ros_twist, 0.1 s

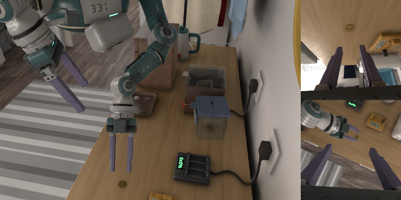R 366 -172 317, 13 37 -92, 90 -44 -4, 80. L 412 -118 68, 53 -38 -76, 59 81 0, 35. Camera 843 -287 650, -67 42 -61, 54 84 -1

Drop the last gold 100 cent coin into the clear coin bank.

right_twist: {linear: {x: -0.002, y: 0.000, z: -0.100}, angular: {x: 0.00, y: 0.00, z: 0.00}}
right_gripper: {position: 0.080}
left_twist: {linear: {x: -0.004, y: 0.000, z: -0.103}, angular: {x: 0.00, y: 0.00, z: 0.00}}
left_gripper: {position: 0.035}
